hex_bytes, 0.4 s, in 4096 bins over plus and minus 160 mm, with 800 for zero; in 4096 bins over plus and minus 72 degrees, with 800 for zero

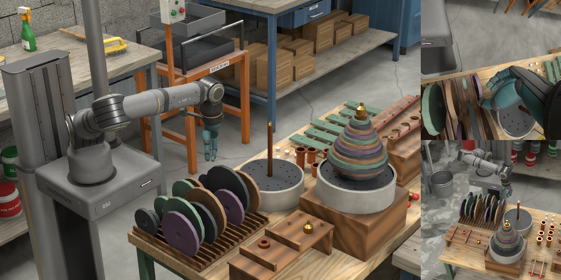R -42 943 1663, -10 85 -52, 16 53 83, 30, tips 13 18 105, 18 61 105, 3 60 105. Base. Camera 1089, -2 47 88, 100 4 0

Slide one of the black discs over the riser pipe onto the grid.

A524299D668988E955A03800800800800800800800800800800800800
